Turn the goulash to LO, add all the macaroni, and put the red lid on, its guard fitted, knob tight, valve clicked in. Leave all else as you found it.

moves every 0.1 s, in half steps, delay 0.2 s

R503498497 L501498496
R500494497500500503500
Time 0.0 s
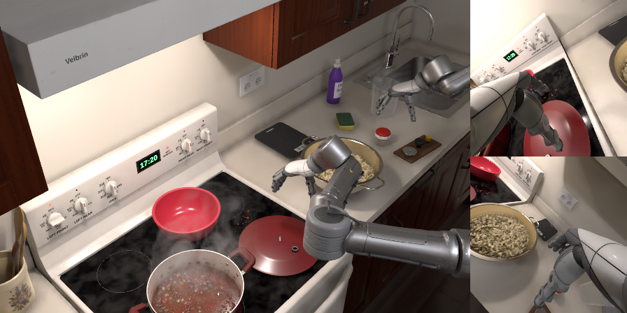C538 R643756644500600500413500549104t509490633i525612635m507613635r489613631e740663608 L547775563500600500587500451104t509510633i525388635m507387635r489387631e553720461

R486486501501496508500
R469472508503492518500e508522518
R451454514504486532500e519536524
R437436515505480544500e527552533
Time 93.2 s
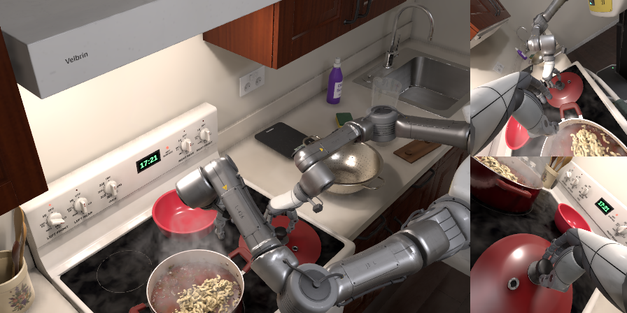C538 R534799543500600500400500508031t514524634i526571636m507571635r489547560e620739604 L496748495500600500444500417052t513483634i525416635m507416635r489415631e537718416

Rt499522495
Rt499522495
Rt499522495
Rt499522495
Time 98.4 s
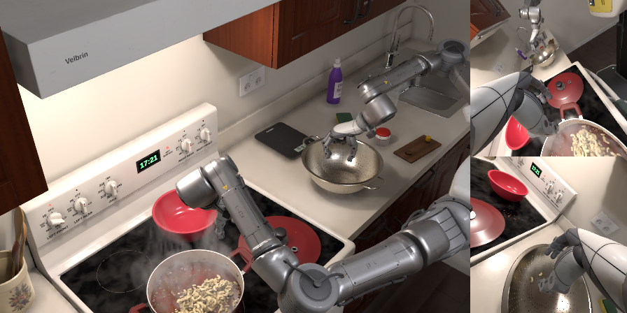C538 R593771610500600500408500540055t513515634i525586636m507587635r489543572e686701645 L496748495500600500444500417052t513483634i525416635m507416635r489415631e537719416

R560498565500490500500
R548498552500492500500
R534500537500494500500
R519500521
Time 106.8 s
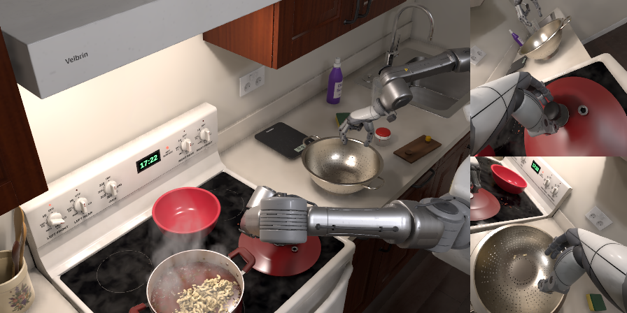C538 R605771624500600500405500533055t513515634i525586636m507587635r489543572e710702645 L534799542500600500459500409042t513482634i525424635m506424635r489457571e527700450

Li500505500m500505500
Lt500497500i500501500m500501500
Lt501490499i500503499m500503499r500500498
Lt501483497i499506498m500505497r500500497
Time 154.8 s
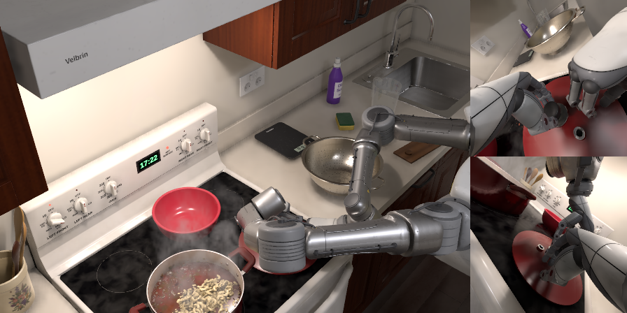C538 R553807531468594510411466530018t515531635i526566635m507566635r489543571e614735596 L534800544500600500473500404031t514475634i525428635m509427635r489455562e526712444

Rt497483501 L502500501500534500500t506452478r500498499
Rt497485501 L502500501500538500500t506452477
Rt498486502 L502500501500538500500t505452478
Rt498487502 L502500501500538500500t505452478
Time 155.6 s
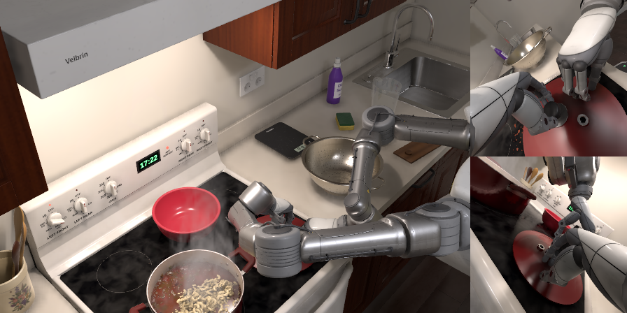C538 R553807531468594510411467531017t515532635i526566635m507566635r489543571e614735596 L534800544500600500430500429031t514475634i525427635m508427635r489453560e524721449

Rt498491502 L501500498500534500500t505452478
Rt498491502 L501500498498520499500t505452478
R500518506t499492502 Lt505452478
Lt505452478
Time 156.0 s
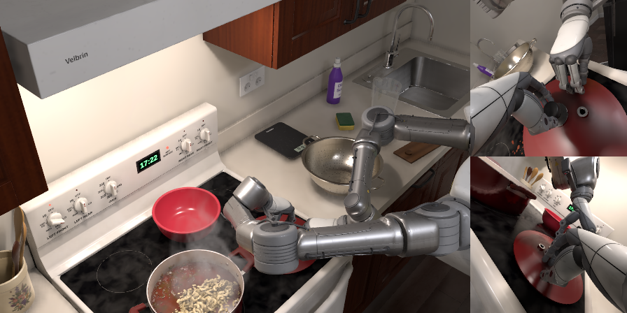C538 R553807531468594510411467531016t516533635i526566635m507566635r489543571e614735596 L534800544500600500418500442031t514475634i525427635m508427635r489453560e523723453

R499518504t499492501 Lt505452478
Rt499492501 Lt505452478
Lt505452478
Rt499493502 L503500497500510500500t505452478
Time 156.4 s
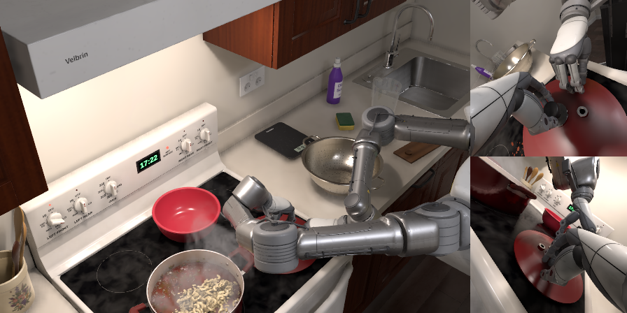C538 R554807531468594510411467531015t516534634i526566635m507566635r489543571e614736596 L534800544500600500418500443031t514475634i525427635m508427635r489453560e523723454

L503500497500522500500t505452478
Rt499494502 L501500498500532500500t504452478
L501500498500538500500t504452478
L503500497497534500500t504452478
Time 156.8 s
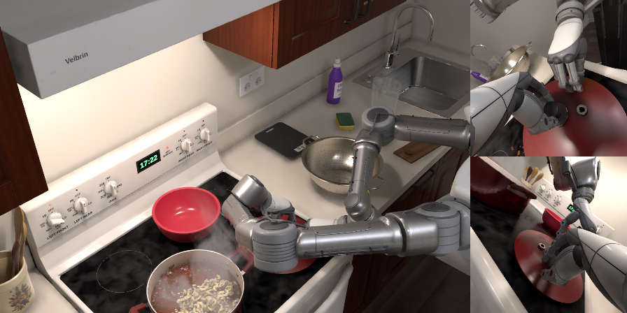C538 R554808530468594510411467531014t516535635i526566635m507566635r489543571e614736596 L534800545500600501410500456031t514474634i525427635m508427635r489453560e523724456

L504500495497520500500t504453478i498527490
Lt504452478
Rt499494501 Lt504452478
Lt504452478i496525491
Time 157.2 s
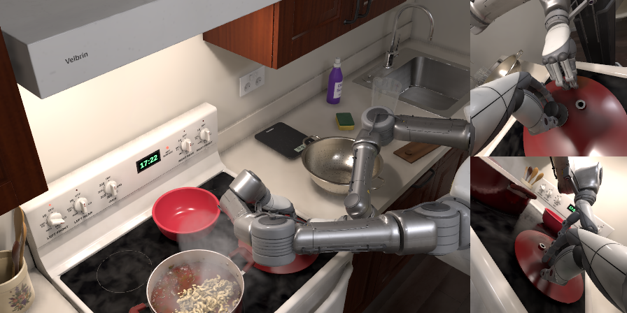C538 R554808530468594510411467531014t516535635i526566635m507566635r489543571e614736595 L534800545500600500406500465030t515474634i527428635m507428635r489453560e522725460

Lt504452478i495524491
R498518506 Lt504452478
L502498501500500500500t504452478
Lt504452478i496525491
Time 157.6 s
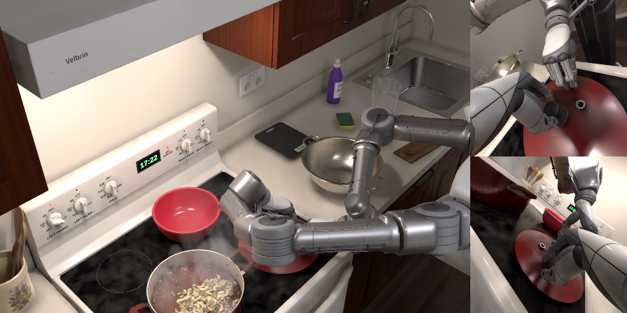C538 R554808530468594510411467531014t516535634i526566635m507566635r489543571e614736595 L534800545500600500406500465030t515474634i526428635m507428635r489453560e522725460

L501500498t504452478
Lt504452478m498525488
L502500501500500500500t504452478
Lt504452478
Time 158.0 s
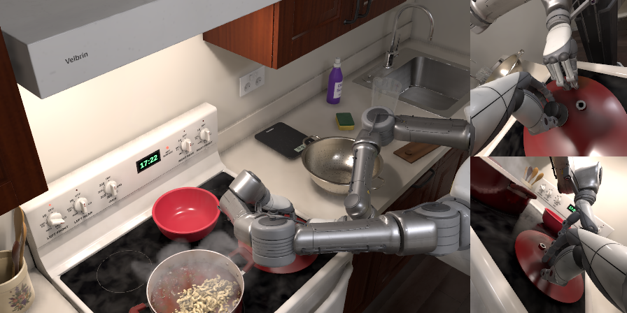C538 R553808530468594510411466531014t516535634i526566635m507566635r489543571e614736595 L534800545500600501407500464030t515474634i527428635m507428635r489453560e522725460

Rt499494502 Lt504452478
Lt504452478
L502500501500500500500t504452478m500524489
Lt504452478
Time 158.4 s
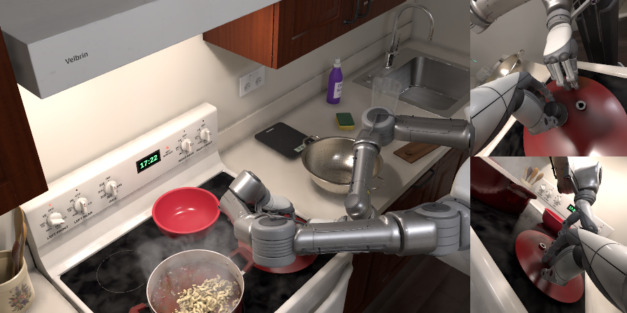C538 R553808530468594510411466530013t516536634i526566635m507566635r489543571e614736595 L534800545500600501407500463030t514474634i527429635m505428635r489453560e522725460

Lt503452478
Lt503452478
Lt502456482i496522492m500522490
Lt500479494i498510497m500510496
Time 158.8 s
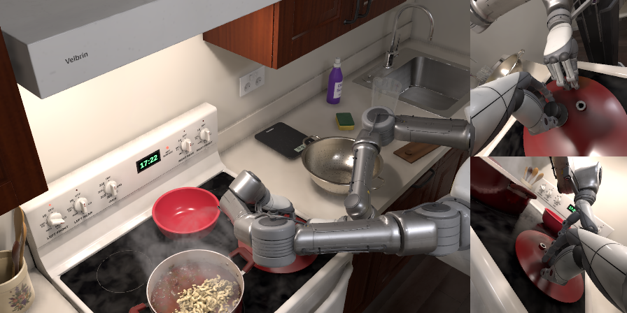C538 R553808530468594510411466530013t516536634i526566635m507566635r489543571e614736596 L534800545500600501407500463030t514474634i527429635m505428635r489453560e522725460

Lt500501500i500499500m501500500
Lm500499500
Rt499493501 Li500499500m500499500
R499518507t499492501m500498500 L500500500t500499500i500499500m500499500
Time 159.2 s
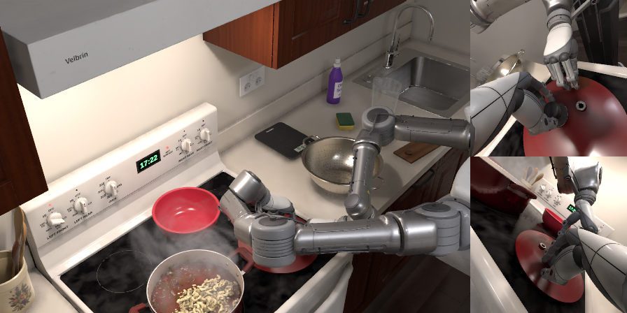C538 R553808530468594510411466530013t516536634i526566635m507566635r489543571e614736596 L534800545500600501407500463035t514478634i527427635m505427636r489453560e522725460

Lt500500499i500498500m500498500
R500518506 Lt499503500i500494500m500495500r500501502
Rt499498501i500499500 Lt499506500i499492500m501491500r500502505
Rt500506499i499496499m500496499r500501498 Lt499507500i499491500m501489499r500503507
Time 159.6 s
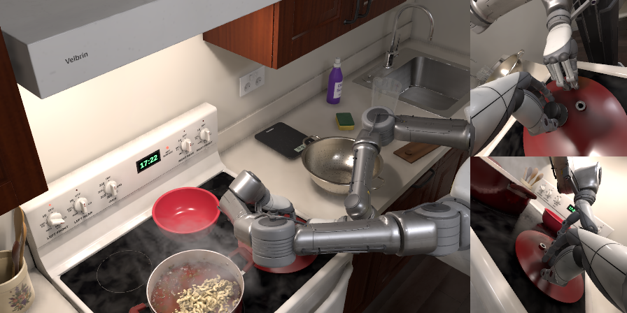C538 R553808531468594511411466530014t516536634i526566635m507566635r489543571e614736596 L534800545500600501407500463041t514479634i527423635m505423636r489454562e522725460

Rt501513496i499493497m499493497r500500497 Li499492500m501492500r500502507
Rt501515496i499493498m499491497r500500497 Lm501496500r500501505
Rt500510497i500497499m499492498r500500497 Lm501499500r500500503
R503516503t499504499i500499500r500500497 Lr500500502
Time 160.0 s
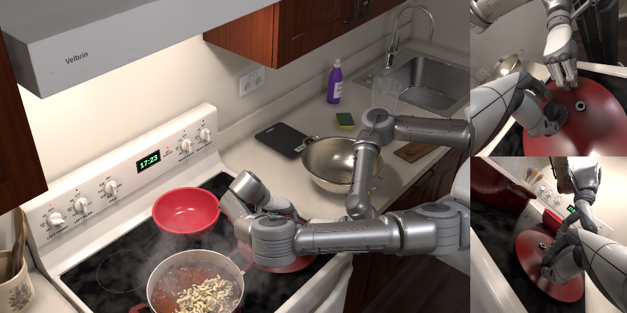C538 R553808531467594511411465530000t518547631i524558633m507564633r489543568e614736595 L534800545500600501407500463056t513485634i526413635m506413635r489457570e522725460

R506518502t499501499i500501500r500500497
Rt499498501i500502501m500497501r500500497
Rt498495502i500503501m500498501r500501497
R503518503t498494502i501504501
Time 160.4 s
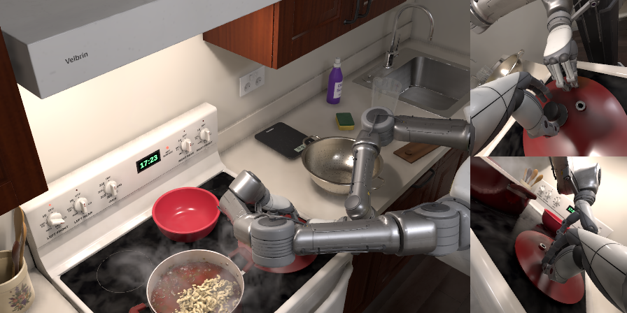C538 R553808531466593511411464530000t518547631i525559633m507565633r489544564e614736595 L534800545500600501407500463056t513485634i526413635m507413635r489457571e522725460

R503520503t498493502i501504501m500499501r500501499
Rt498492502r500501501
Rt498493502
Rt498496502i500501501m500497501 L502500501500502500500
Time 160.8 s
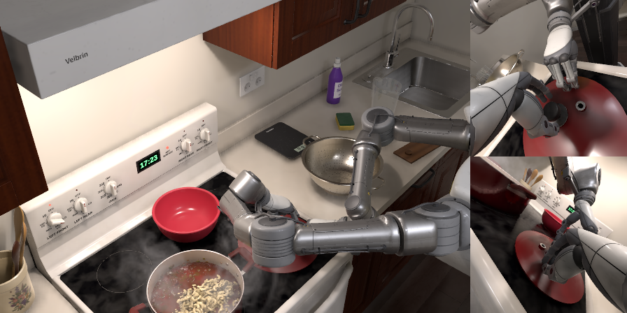C538 R553808531466593511412464530001t518546631i525562634m507565633r489545564e614736595 L534800545500600501407500463056t513485634i526413635m507413635r489457571e522725460

Rt499500500i500499500m500496500r500500499 L500500503499508502500
Rt499501500i500498500m500495500r500501498 L500500503499508502500
Rt499499500i500499500m500496500r500501497
Rt499498501i500500501
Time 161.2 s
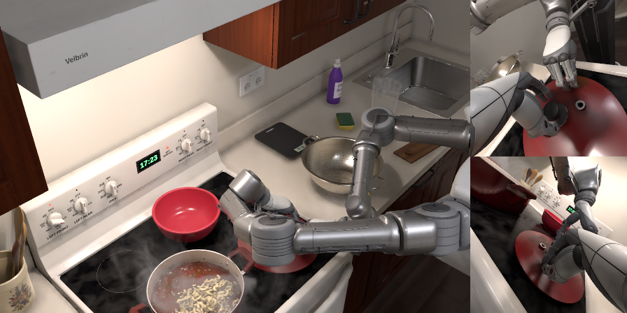C538 R553808531466593511412464530001t518546631i525561634m507565633r489546562e614736595 L534800545500600500406500467056t513485634i526413635m507413635r489457571e522725461

Rt499496502i500501501m499497501
R503516503t498495502i500502501m500498501
R503502503t498494502i500503501m500499501r500499502
R503486503t498493502r500499503
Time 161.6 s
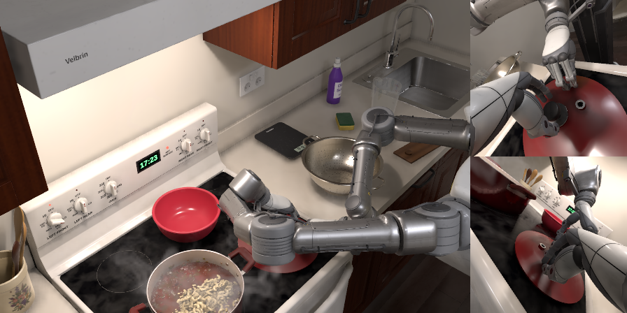C538 R553808531466593511412464530001t518546632i525561634m507565634r489546561e614736595 L534800545500600500406500467056t513485634i526413635m507413635r489457571e522725461

R503464503r500499504
R504450501t499495501i501502500m500502501r500498509
R506468500t499496501r500498507
Rr500499505
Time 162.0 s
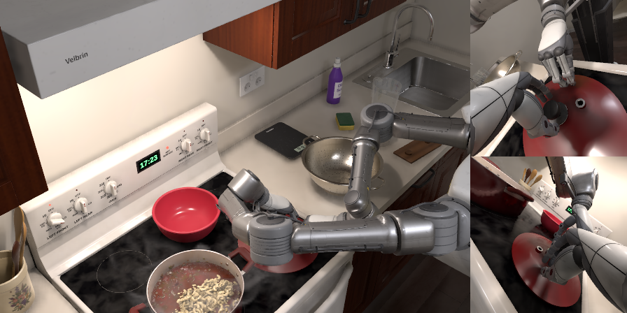C538 R553801531467594511411466530011t516537634i526564635m507565635r489544569e614731597 L534800545500600500406500467056t513485634i526413635m507413635r489457571e522725461

hold
hold
R512472505t500497500i500503500m500503500 L503490500
R524444512t499494500i500507500m500506500 L503480500
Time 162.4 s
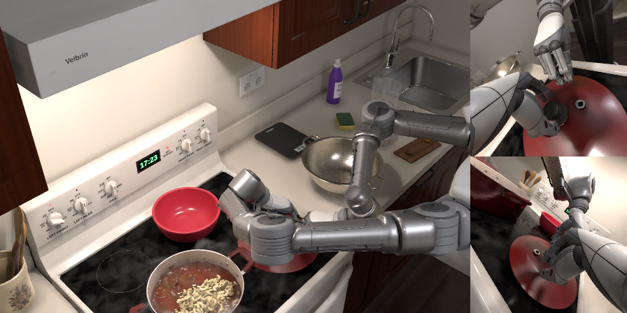C538 R553800531468594511411466530014t516535634i526565635m507566635r489543571e614730597 L534800545500600500406500467056t513485634i526413635m507413635r489457571e522725461

R533428523498500499500t499491500i500510501m500509500 L506472500
R540424537498502496500t498490500i500511501m500510500 L506472500
R542430555496504489500t499492500i500508500m500508500e543450563 L503470500
R542444573495506485500e557462575 L500468497500498500500
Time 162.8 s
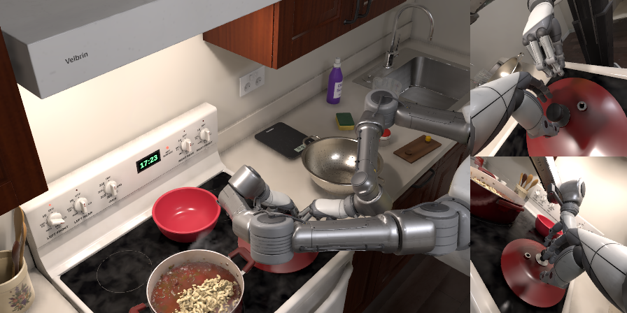C538 R560785538470595510411468531035t514525634i526577636m507577635r489543571e618720604 L534795545500600500406500467056t513485634i526413635m507413635r489457571e522722460

R544460587493508481500 L497464495
R545470592493508478500 L495464490500496500500
R545474592493508478500 L495464485500492500500
R547474590493510481500 L491466479500490500500
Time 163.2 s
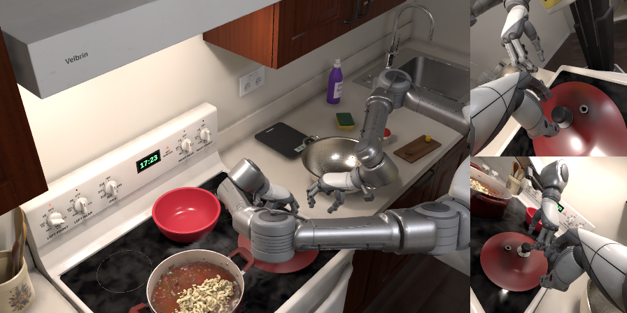C538 R569778554482598506409481537041t514522634i526580635m507580635r489543571e632712620 L533788544500600501406500465056t513485634i526413635m507413635r489457571e523718458

R549478590493510484500 L487470475500490500500
R553482588495510485500 L484474476500488500500
R560486586495512488500 L482476474498488499500
R566490583495514490500 L482480472498488499500
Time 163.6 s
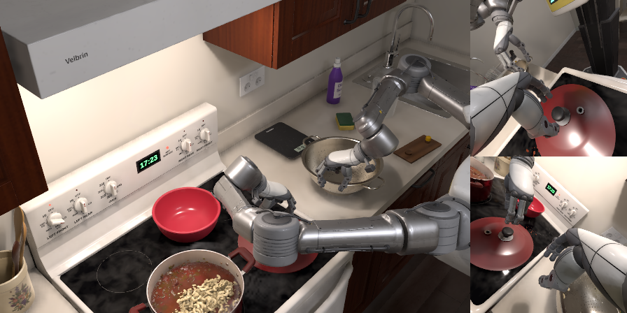C538 R579773573495600502410494544041t514522634i526580635m507580635r489543571e651707634 L529782539500600501410500457056t513485634i526413635m507413635r489457571e524715451

R568496580498516493500 L484482470499486502500
R572498575500518497500 L482480469499486502500
R575500572501518498500 L482480469500486500500
R575500572501518498500 L482480472500486500500
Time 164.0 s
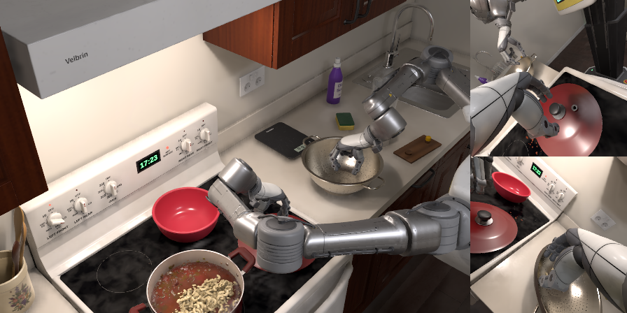C538 R596772593499600500417499556041t514522634i526580635m507580635r489543571e672705642 L524777532500600500415500447056t513485634i526413635m507413635r489457571e526712443

R576502574501518498500 L482480472500486500500
R575502575501516498500 L481480470500486500500
R576502574500516500500 L482480472500486500500
R576502574500518500500 L482480472500486500500
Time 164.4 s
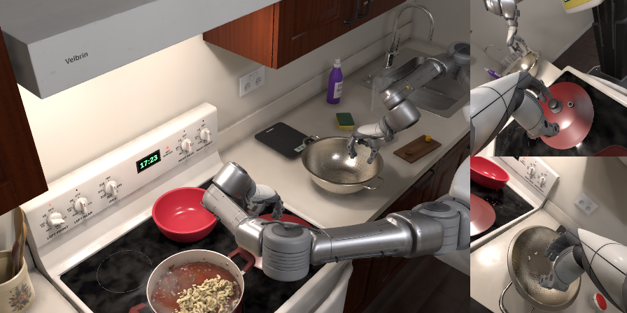C538 R610772607500600500424500565041t514522634i526580635m507580635r489543571e695704646 L520773526500600500420500440056t513485634i526413635m507413635r489457571e528710436

R578502572501518498500 L481482470499486502500
R575502572501518498500 L481482470499486502500
R575502572500518500500 L481480470500486500500
R575502572500518500500 L482480469500486500500
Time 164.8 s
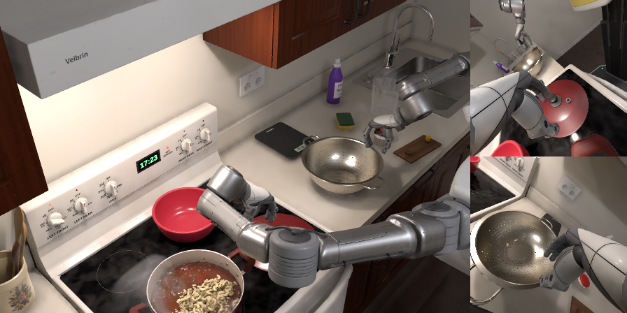C538 R629773625500600500434500575041t514522634i526580635m507580635r489543571e720703644 L515769519500600500428500430056t513485634i526413635m507413635r489457571e531707430

R576504571501518498500 L482480469500486500500
R576506571501516498500 L481482470500486500500
R576510571500516500500 L481482470500486500500
R576516571500516500500 L481480470500486500500
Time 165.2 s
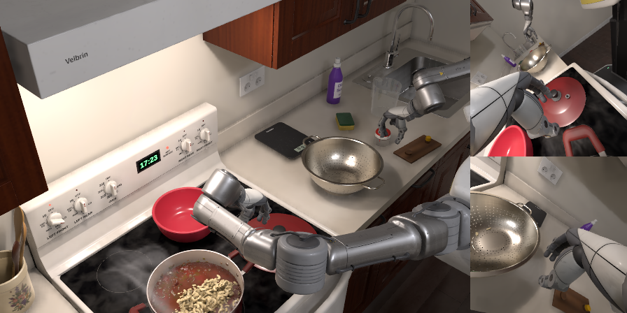C538 R645774641500600500444500583041t514522634i526580635m507580635r489543571e741700636 L510765513500600500436500423056t513485634i526413635m507413635r489457571e534705424

R575522570500516500500 L481480470500486500500
R576524568500516500500 L481480470499486502500
R575528567501516498500 L481482470499488502500
R574534564501516498500 L482482472500488500500
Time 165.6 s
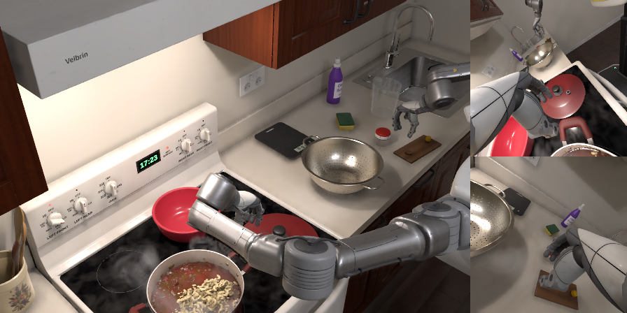C538 R660779654500600499454500589041t514522634i526580635m507580635r489543571e754698627 L506762507500600500444500417056t513485634i526413635m507413635r489457571e538703419

R573538563502514501500 L484482473500488500500
R573538563502514501500 L484484476500488500500
R574540561500514500500 L487486478500490500500
R571538561500514500500 L489488480500492500500
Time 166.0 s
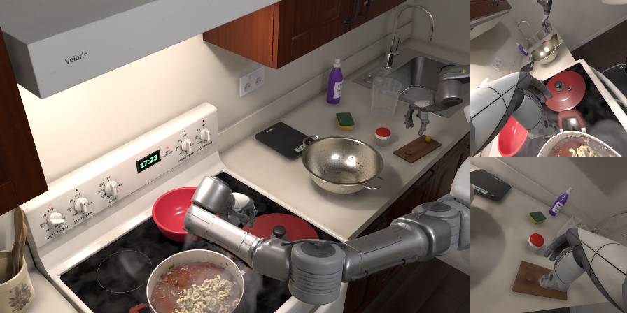C538 R678788670500600500465500594041t514522634i526580635m507580635r489543571e760697622 L501758501500600500453500412056t513485634i526413635m507413635r489457571e540701416

R567536557501512498500 L490488481500492500500
R561534552503512500500 L490490484500492500500
R550526543502510501500 L493492486500494500500
R538518530500506500500 L494492489500496500500
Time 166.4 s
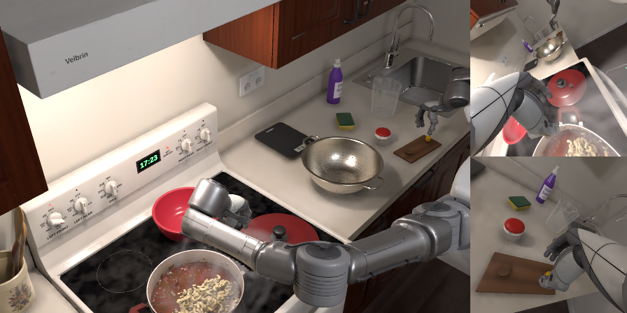C538 R690795682500600500473500596041t514522634i526580635m507580635r489543571e761698621 L499756498500600500457500410056t513485634i526413635m507413635r489457571e542701414

R520508514501504498500 L497494492
R506502502
hold
hold
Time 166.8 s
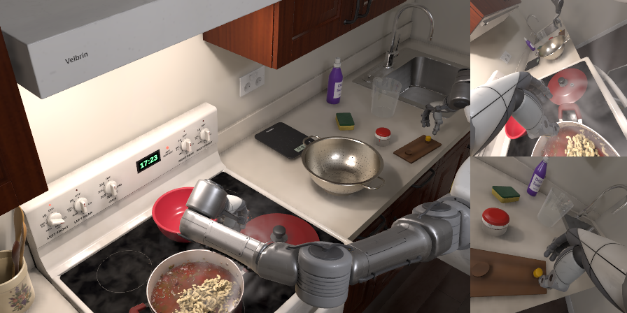C538 R695798686500600500476500597041t514522634i526580635m507580635r489543571e761699621 L498755496500600500459500409056t513485634i526413635m507413635r489457571e543700413

hold
hold
R500498497 L503498497
L503498497
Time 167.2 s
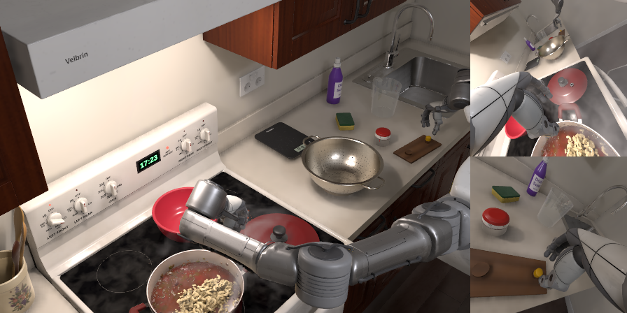C538 R695798686500600500476500597041t514522634i526580635m507580635r489543571e761699621 L498755496500600500459500409056t513485634i526413635m507413635r489457571e543700413

R500498497
hold
hold
R503514500
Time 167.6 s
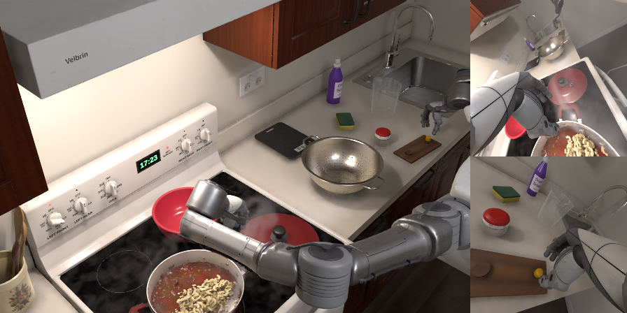C538 R695798685500600500476500597041t514522634i526580635m507580635r489543571e761699621 L498755496500600500459500409056t513485634i526413635m507413635r489457571e543700413

R503528503
R505534504
R504534501
R503530500
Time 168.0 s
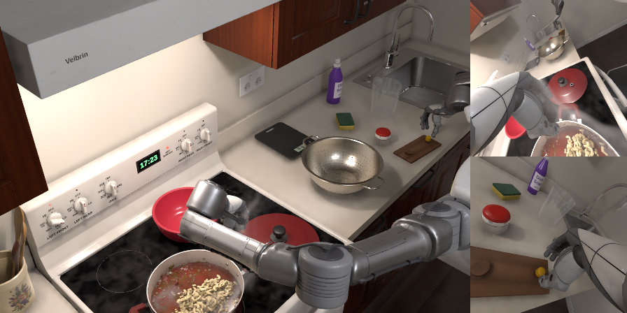C538 R695803686500600500476500597041t514522634i526580635m507580635r489543571e760701623 L498755496500600500459500409056t513485634i526413635m507413635r489457571e543700413

R503526500
R501516498e488504511
hold
hold
